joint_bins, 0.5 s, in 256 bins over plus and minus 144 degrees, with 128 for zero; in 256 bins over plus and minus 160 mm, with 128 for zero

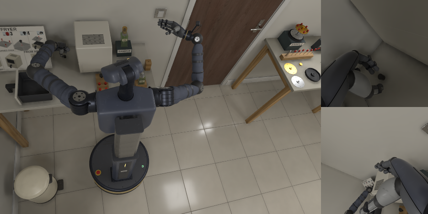R joints 38 56 3 98 126 -66 58, 502 -284 1352, -15 98 10, 98 16 -11, 96, tips 15 -12 123, 21 106 124, 4 106 125, -13 107 122, -28 104 102. L joints 82 47 -106 60 103 -32 -10, 686 364 906, -1 0 -100, -95 31 1, 31, tips 15 -24 125, 24 -70 125, 6 -70 126, -10 -41 66, -22 -39 60. Torso joints 751. Base. Camera -537 122 2351, 43 -25 -87, -18 -97 18

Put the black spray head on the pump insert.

128 128 128 128 128 128 128 255 128 128 128 128 128 128 128 128 128 128 128 128 128 128 128 127 125 128 124 128 128 129 82 128 128 128 128 128 128 128 128 128 128 128 128 128 128 128 128 128 128 128
